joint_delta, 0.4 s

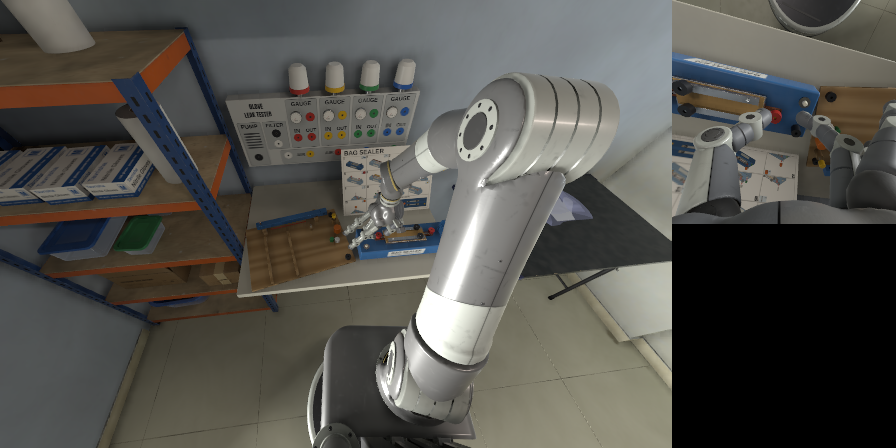R joints 13 21 15 121 -20 45 -111, 512 2 994, 1 0 -100, -30 95 0, 33, tips 0 -29 176, 30 124 157, 0 27 178, -30 125 157. Torso joints 821. Base. Camera 15 158 1683, 61 1 -79, 2 -100 0

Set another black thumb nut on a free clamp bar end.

R476534574521437455333501t500500500i500501500m500500500r500500500
